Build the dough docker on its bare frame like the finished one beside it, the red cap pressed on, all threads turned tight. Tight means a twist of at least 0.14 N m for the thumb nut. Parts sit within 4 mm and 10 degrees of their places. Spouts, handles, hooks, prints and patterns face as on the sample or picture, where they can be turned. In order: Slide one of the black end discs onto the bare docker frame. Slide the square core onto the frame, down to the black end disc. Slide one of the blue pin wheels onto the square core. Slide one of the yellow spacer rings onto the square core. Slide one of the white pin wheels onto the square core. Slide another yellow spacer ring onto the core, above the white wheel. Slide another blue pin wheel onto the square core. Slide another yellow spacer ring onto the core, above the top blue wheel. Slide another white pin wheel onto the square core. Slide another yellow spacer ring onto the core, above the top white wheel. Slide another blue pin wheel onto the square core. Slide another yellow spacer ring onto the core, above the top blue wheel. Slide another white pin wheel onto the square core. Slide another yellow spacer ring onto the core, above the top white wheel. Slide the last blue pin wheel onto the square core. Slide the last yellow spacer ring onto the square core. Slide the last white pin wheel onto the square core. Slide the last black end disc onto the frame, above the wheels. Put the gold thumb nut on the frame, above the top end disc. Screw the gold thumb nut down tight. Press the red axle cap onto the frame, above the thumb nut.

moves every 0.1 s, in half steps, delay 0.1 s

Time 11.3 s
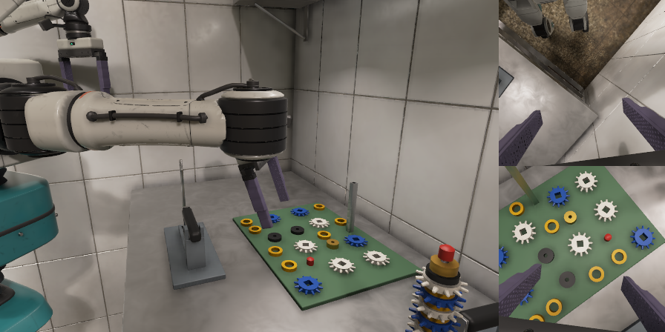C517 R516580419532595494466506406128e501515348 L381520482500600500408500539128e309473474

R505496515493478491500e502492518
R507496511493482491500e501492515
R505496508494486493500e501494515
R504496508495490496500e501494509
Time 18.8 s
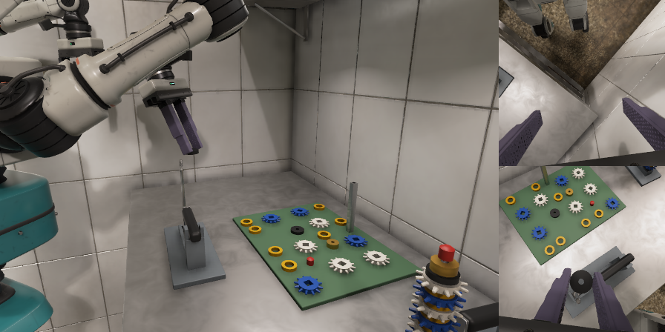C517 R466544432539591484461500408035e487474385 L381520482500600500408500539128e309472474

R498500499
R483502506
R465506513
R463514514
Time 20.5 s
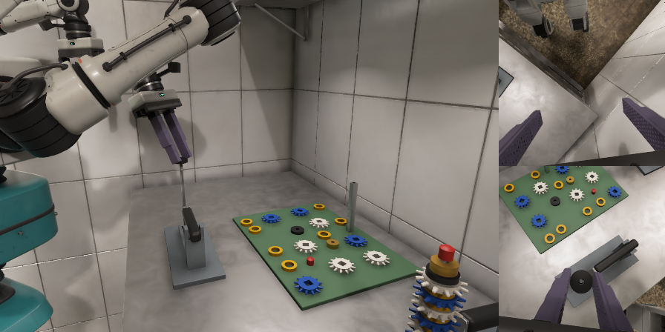C517 R458551435539591484461500408035e483475394 L381520482500600500408500539128e309472474

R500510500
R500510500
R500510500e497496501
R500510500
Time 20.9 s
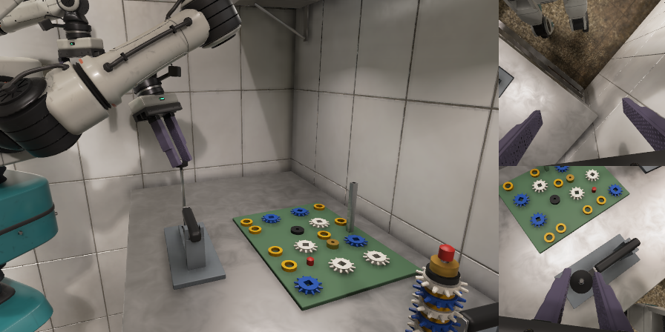C517 R458554435539591484461500408035e484476394 L381520482500600500408500539128e309472474

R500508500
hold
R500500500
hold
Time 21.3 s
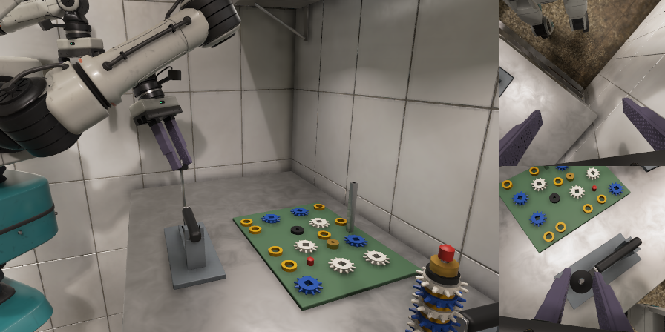C517 R458555435539591484461500408035e483476395 L381520482500600500408500539128e309472474

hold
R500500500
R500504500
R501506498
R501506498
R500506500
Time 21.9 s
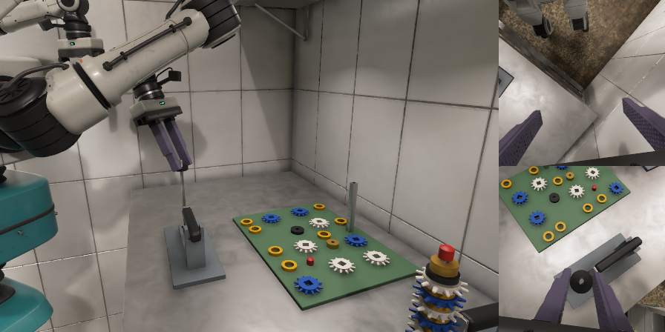C517 R458556435539591484461500408035e483476395 L381520482500600500408500539128e309472474

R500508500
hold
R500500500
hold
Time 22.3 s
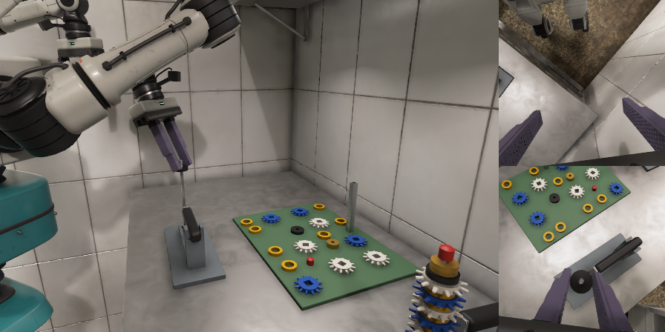C517 R458556435539590484461501408035e483476395 L381520482500600500408500539128e309472474

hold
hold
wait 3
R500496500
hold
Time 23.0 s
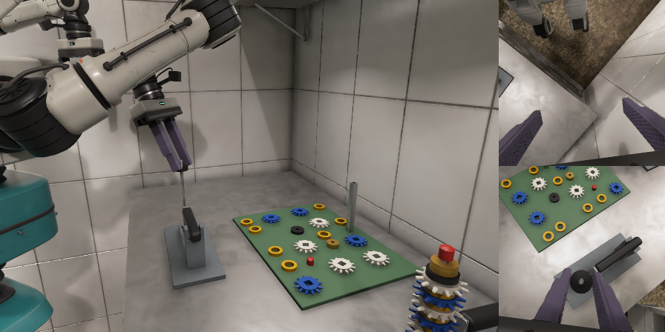C517 R458556435539591484461500408035e484477395 L381520482500600500408500539128e309472474

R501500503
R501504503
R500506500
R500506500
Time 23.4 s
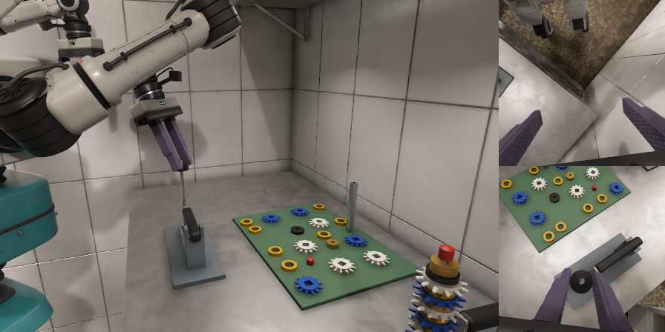C517 R458556435539591484461500408035e484477395 L381520482500600500408500539128e309472474

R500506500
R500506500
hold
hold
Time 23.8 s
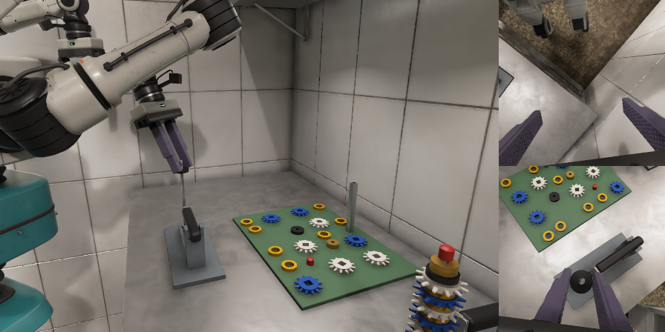C517 R458557435539591484461500408035e484477395 L381520482500600500408500539128e309472474

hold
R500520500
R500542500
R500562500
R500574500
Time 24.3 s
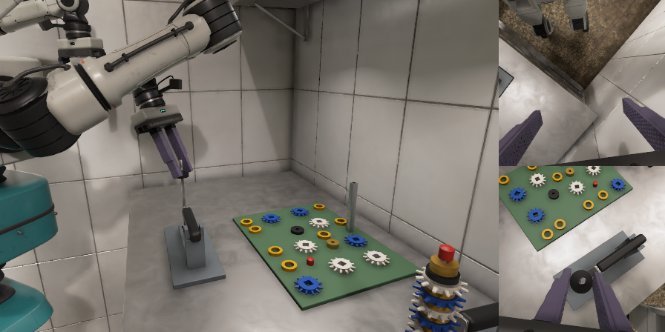C517 R458562435539591484461500408035e484479397 L381520482500600500408500539128e309472474

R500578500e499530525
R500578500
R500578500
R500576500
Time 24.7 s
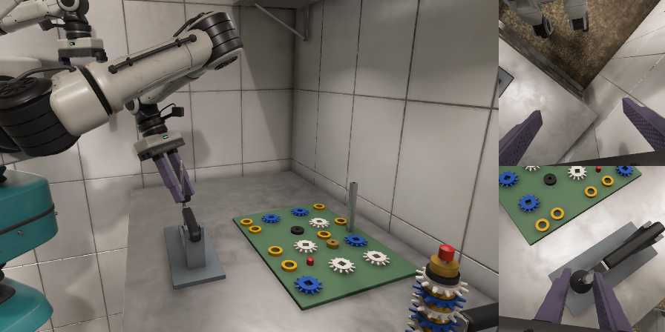C517 R458579435539590483461500408035e484487402 L381520482500600500408500539128e309472474

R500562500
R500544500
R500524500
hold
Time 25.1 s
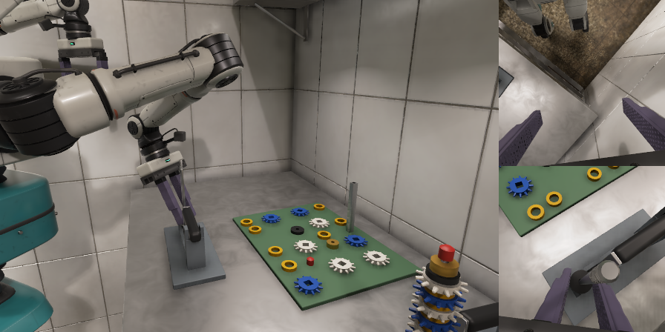C517 R458593435539591483461500408035e484494407 L381520482500600500408500539128e309472474

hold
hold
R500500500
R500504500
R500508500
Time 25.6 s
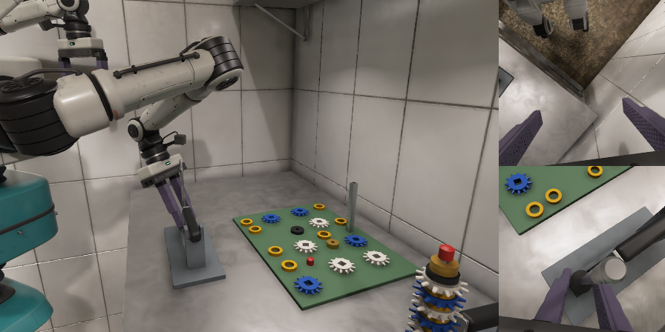C517 R458594435539591484461500408035e484495407 L381520482500600500408500539128e309472474

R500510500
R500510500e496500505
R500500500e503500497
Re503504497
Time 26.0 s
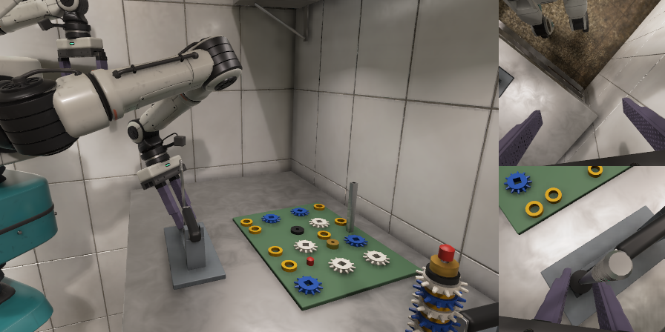C517 R458595435539590484461500408035e484495408 L381520482500600500408500539128e309472474

hold
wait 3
R500500500500500500511
hold
hold
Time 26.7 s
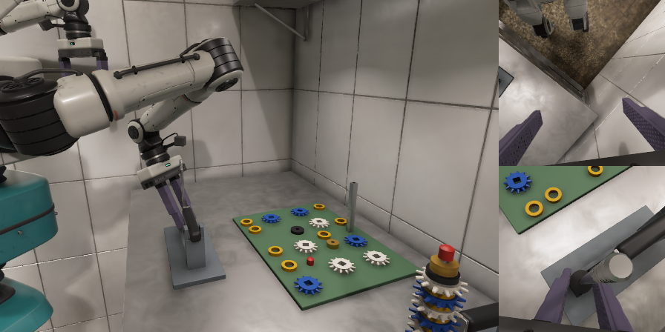C517 R458595435539591484461500408035e484496407 L381520482500600500408500539128e309472474

hold
hold
hold
R495478502
R485452505
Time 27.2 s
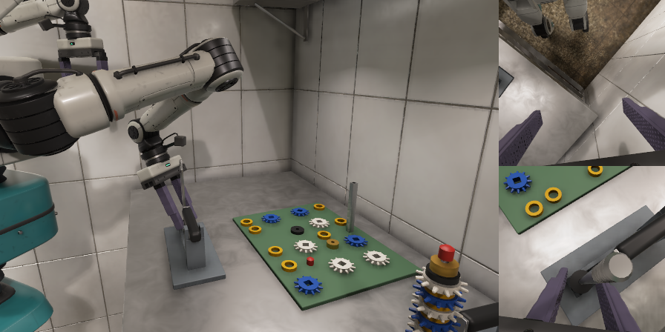C517 R458594435539591483461500408046e484496407 L381520482500600500408500539128e309472474

R469432514
R462422527
R479424550498494499500
R505434566498488499500e480470508
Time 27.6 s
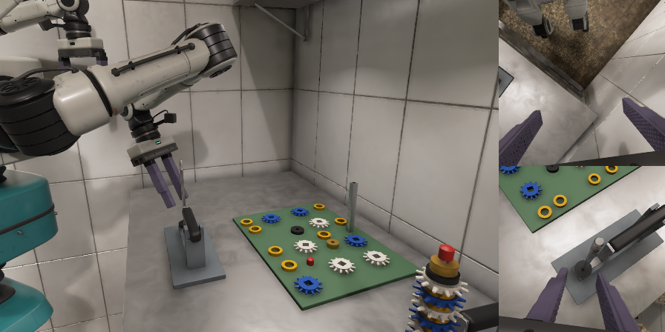C517 R452579440539591484462500408046e481489408 L381520482500600500408500539128e309472474

R541444562500486500500e498476489
R572452548500486500500e518484468
R591462532500484500500e531494456
R599470520500482500500e537498447
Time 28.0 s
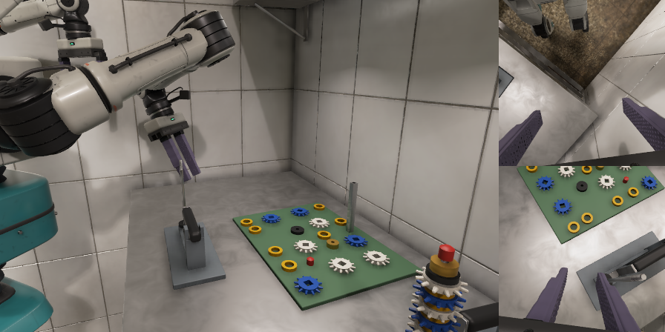C517 R463567452540591488472499404046e480484406 L381520482500600500408500539128e309472474

R602478512501480498500e536502443
R602480506503480499500e535506440
R604484500501480498500e535510440
R605486499501478498500e530510443
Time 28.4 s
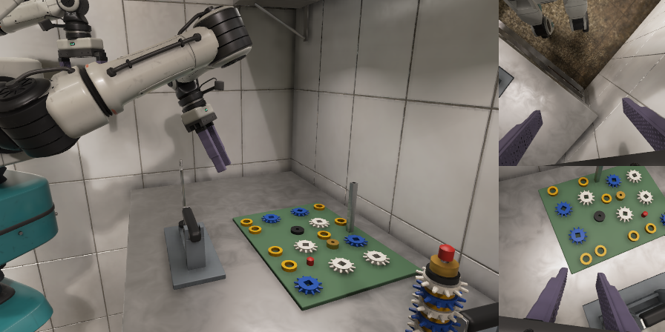C517 R482562454541591493484500401046e488485394 L381520482500600500408500539128e309472474

R604490496500478500500
R603490493500478500500
R603492492501478498500
R603494487501480498500
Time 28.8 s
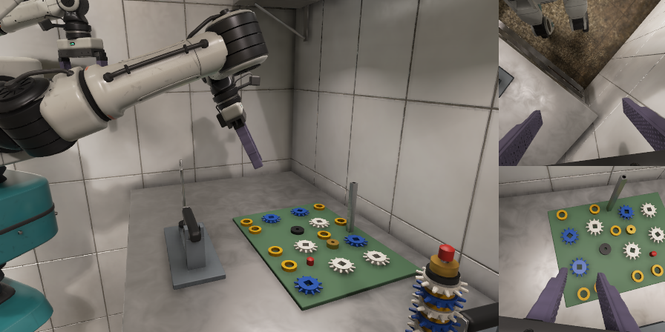C517 R508559453541591501503500400046e495488381 L381520482500600500408500539128e309472474

R602496485501480498500e512512455
R602498485501480498500e513522460
R601498482501480498500e514534467
R601500480501482498500
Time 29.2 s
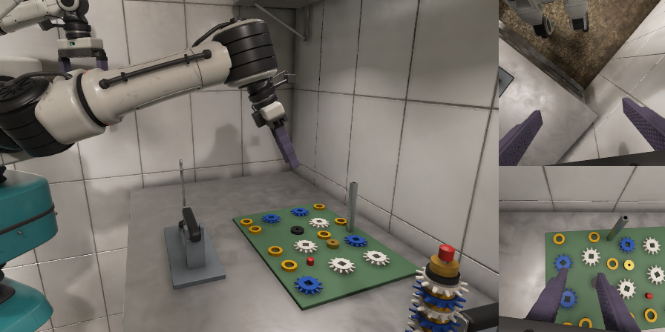C517 R531559450541591508518500402046e498493371 L381520482500600500408500539128e309472474

R600502478501482498500
R598504472500484500500
R595508467500486500500
R588512464501488498500
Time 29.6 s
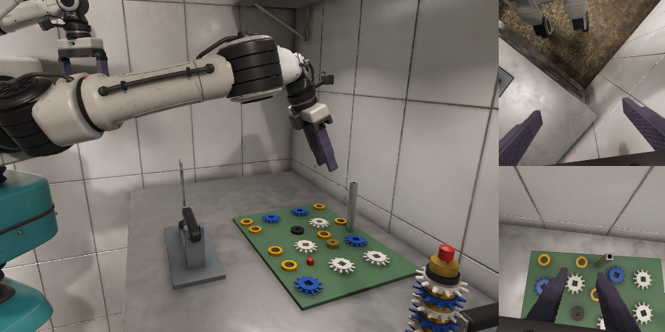C517 R554559444539591513530500405046e500498366 L381520482500600500408500539128e309472474

R565514464501492498500
R540514468e500502483
R518508481e500500489
R504500495
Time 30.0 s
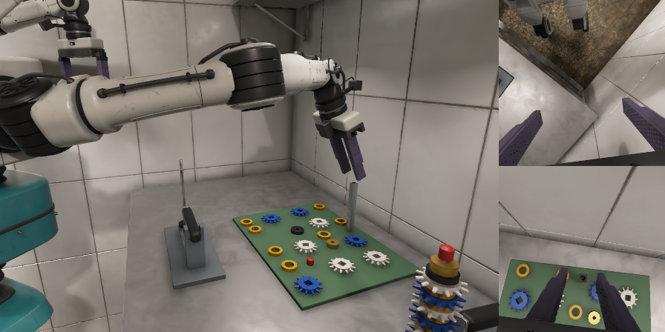C517 R566562437539591515535500406046e501501363 L381520482500600500408500539128e309472474

hold
R500500500
R500504500501500498488
R502518501
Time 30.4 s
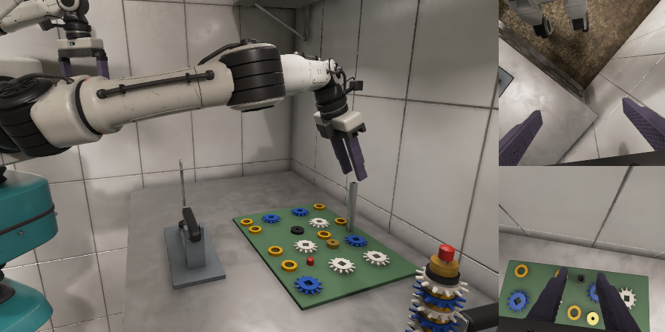C517 R566562437539591515535500406046e501501363 L381520482500600500408500539128e309472474

R502532501
R502542501
R500546500
R500538500
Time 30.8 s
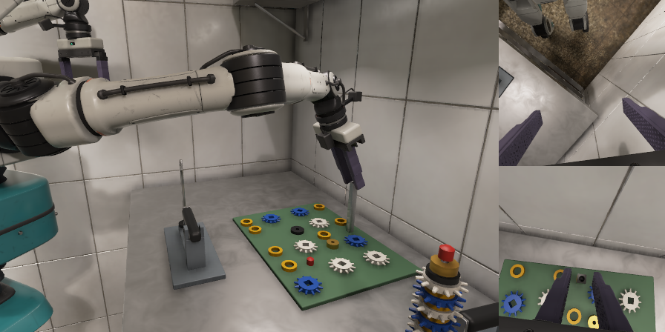C517 R567570437540590515535500406034e501503362 L381520482500600500408500539128e309472474

R499526502
R499514502
hold
hold
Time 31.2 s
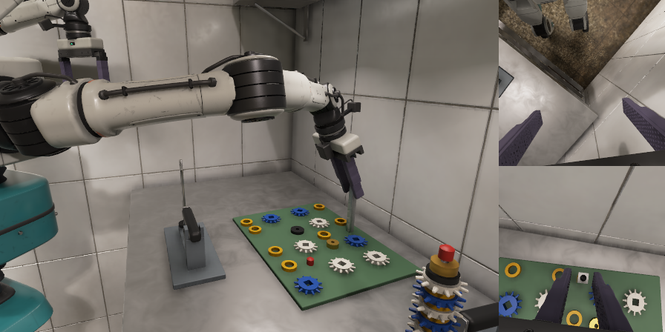C517 R567575437540590515535500406034e501505363 L381520482500600500408500539128e309472474

hold
R500500500499500502475
hold
hold
hold
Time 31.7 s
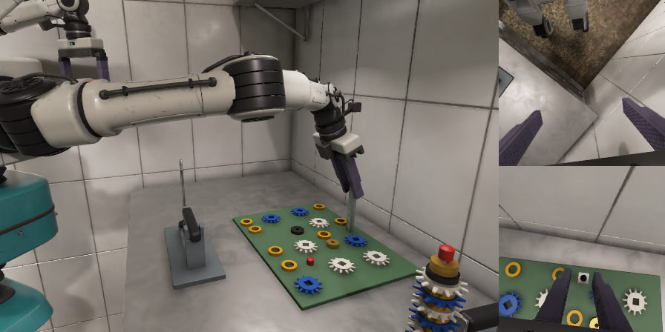C517 R567575437539591515535500406031e501505363 L381520482500600500408500539128e309472474

hold
hold
R500486500
R500464500
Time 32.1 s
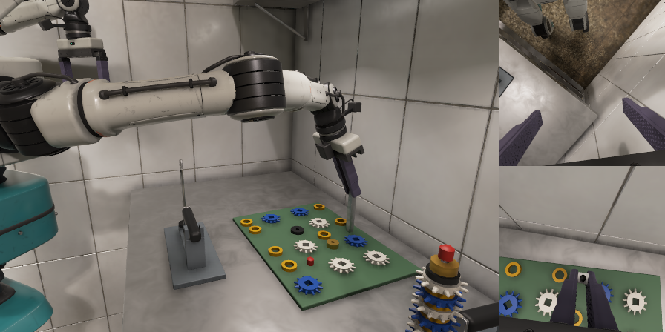C517 R567575437539591515535500406014e501505363 L381520482500600500408500539128e309472474

R494440500
R485418501e496472492
R466410505e495468490
R444418507e495474485
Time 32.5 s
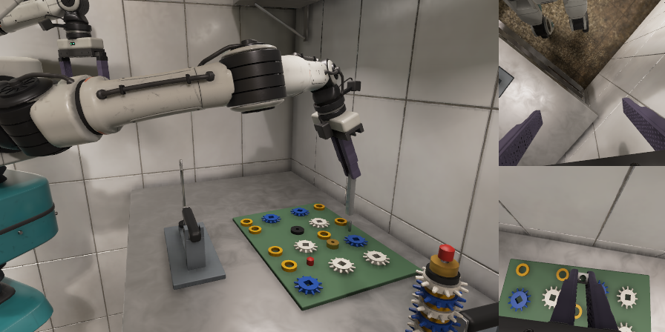C517 R564560437539591515535501406014e501501362 L381520482500600500408500539128e309472474

R430430506
R421436507498502499500
R414442508
R409448509
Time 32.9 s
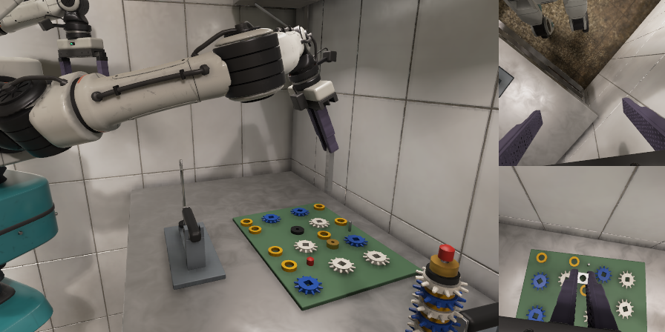C517 R551546438540590515534500406014e500497358 L381520482500600500408500539128e309472474

R410454507
R407456508e494476504
R404460507e493472508
R404462507e491472512
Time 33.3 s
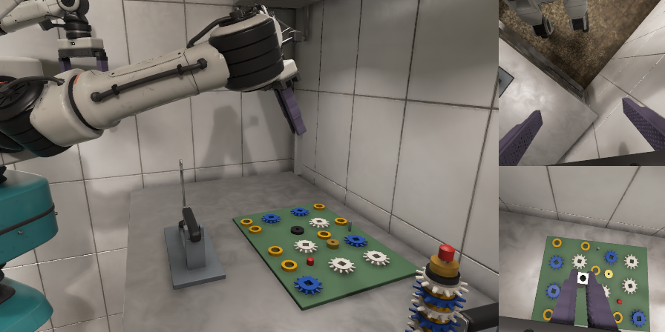C517 R528534440540590515534500406014e499493358 L381520482500600500408500539128e309472474

R404466507e491472518
R401466508499502502500e490468522
R400468505e487464523
R400470505
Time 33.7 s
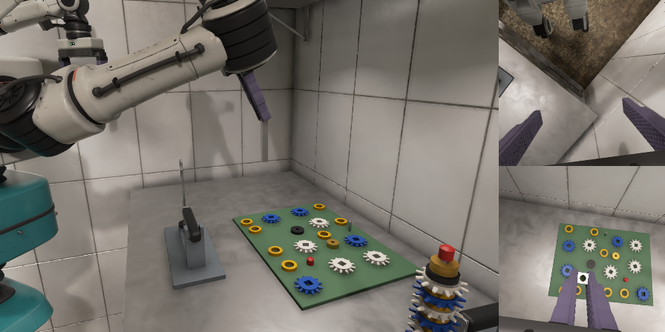C517 R506526441541590514533500406014e497486361 L381520482500600500408500539128e309472474

R399474503
R399476501
R399480501e471450527
R398484498e461440524
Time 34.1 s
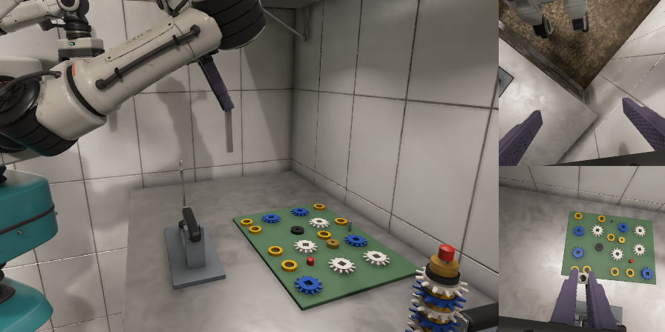C517 R484520441541590514533500406014e493479367 L381520482500600500408500539128e309472474

R398488492e463448525
R400498486e467460526
R418510480
R447520476
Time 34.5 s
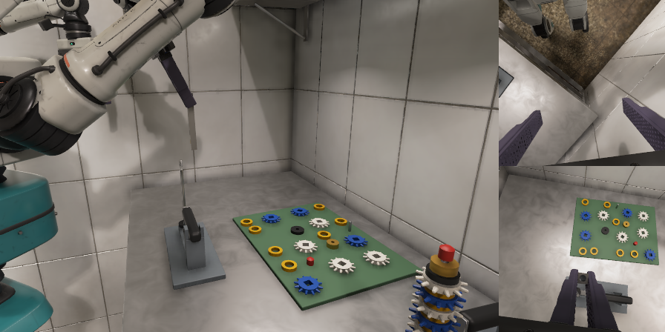C517 R462518439541590514533500406014e485467373 L381520482500600500408500539128e309472474

R475520480
R493512491499502502500
hold
hold
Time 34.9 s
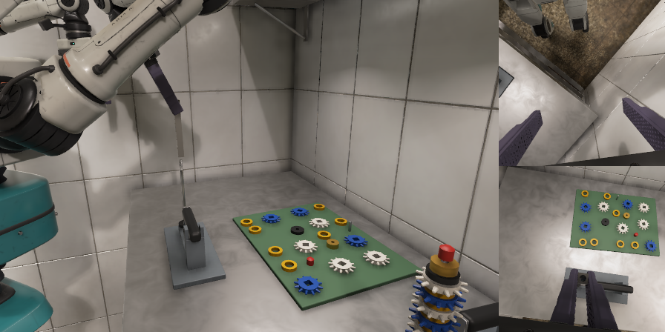C517 R457522435540591513532500405014e484466374 L381520482500600500408500539128e309472474

hold
R502506501
R502514501502498501500
R502516501
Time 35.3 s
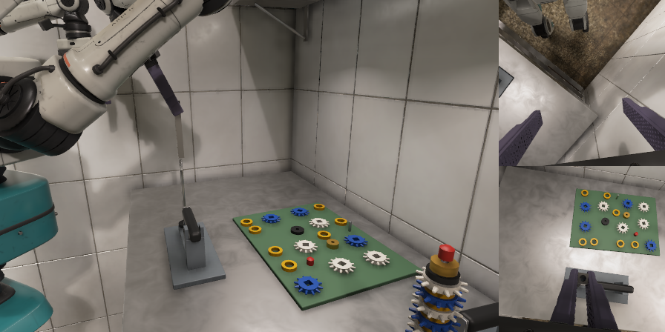C517 R457523436540591513532500405014e484466374 L381520482500600500408500539128e309472474

R500512500
R498508499
hold
hold
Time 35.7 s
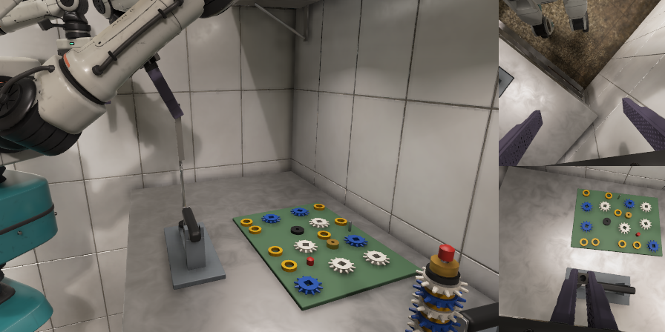C517 R457524436540590515533501406014e485467374 L381520482500600500408500539128e309472474

R502502501
R502496501
R500494500
hold
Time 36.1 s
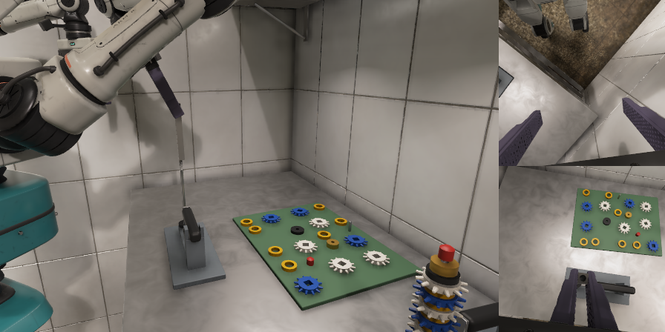C517 R458524436540591514533500406014e485467374 L381520482500600500408500539128e309472474

R500498500
hold
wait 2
R501502498
R501506498
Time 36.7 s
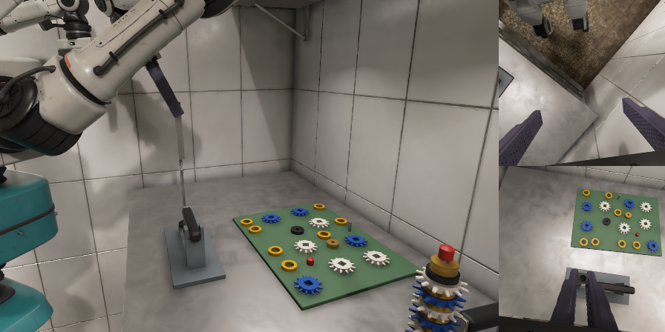C517 R458523436540591514533500406014e485467374 L381520482500600500408500539128e309472474

R501510498
R500510500
hold
R500500500498500499500
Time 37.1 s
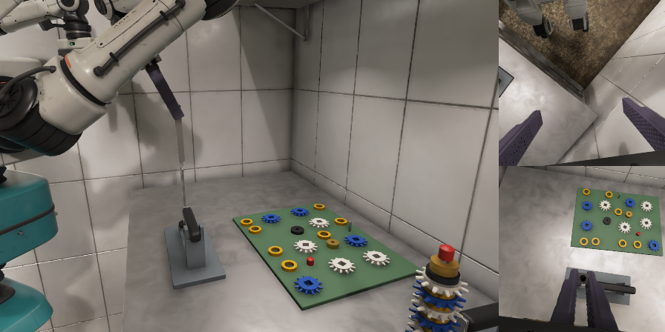C517 R458525436540591515533501406014e485467374 L381520482500600500408500539128e309472474

hold
R501500498
R501504498
R501520498e500500500
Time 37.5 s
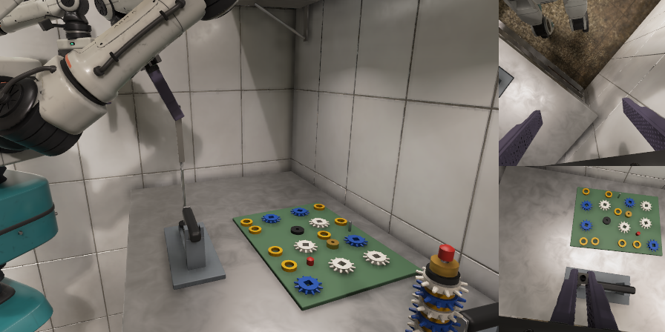C517 R458525436540591514533500406014e485467374 L381520482500600500408500539128e309472474

R500540500e502504505
R500560500e508514512
R500574500e511520517
R500578500e512522519
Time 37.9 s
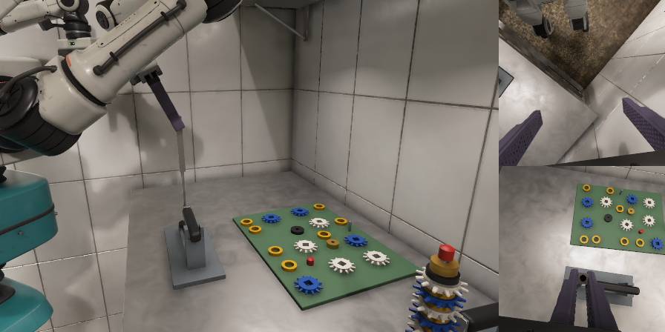C517 R458533435540591514533500406014e486469375 L381520482500600500408500539128e309472474

R501576498e509522522
R501576498e508522524
R501576498e507524528
R499574497e504524529
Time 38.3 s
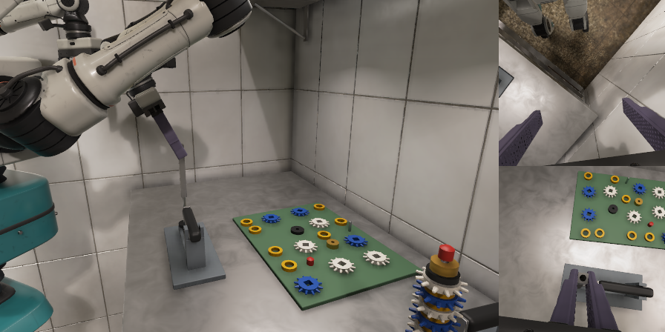C517 R458551436540591514533501406014e488474380 L381520482500600500408500539128e309472474

R499568497e505524527
R501550498e503518520
R501532498
R501516498
